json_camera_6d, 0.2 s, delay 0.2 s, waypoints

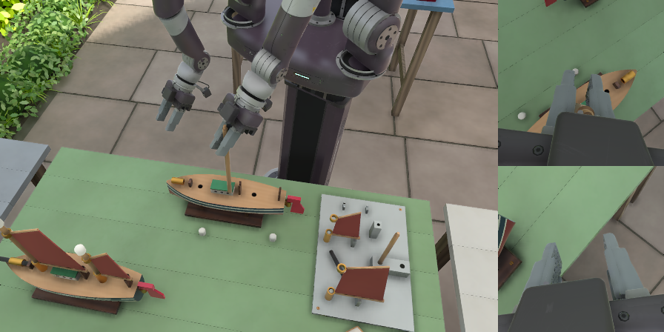R -259 -136 1201, -48 79 38, -62 -61 48, 47. L -70 -43 917, -52 77 37, -58 -63 51, 15. Base. Camera 1028, 0 -61 -79
{"right": {"position": [-0.259, -0.136, 1.201], "rotation": [-0.618, 0.007, -0.787, -0.624, -0.613, 0.484], "gripper": 0.047}, "left": {"position": [-0.070, -0.043, 0.917], "rotation": [-0.626, -0.047, -0.778, -0.583, -0.635, 0.507], "gripper": 0.015}, "base": [0.000, 0.000, 0.000]}

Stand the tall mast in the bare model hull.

{"right": {"position": [-0.259, -0.136, 1.200], "rotation": [-0.614, 0.010, -0.789, -0.627, -0.613, 0.481], "gripper": 0.047}, "left": {"position": [-0.160, -0.061, 0.976], "rotation": [-0.720, -0.187, -0.668, -0.347, -0.736, 0.581], "gripper": 0.000}, "base": [0.000, 0.001, 0.000]}
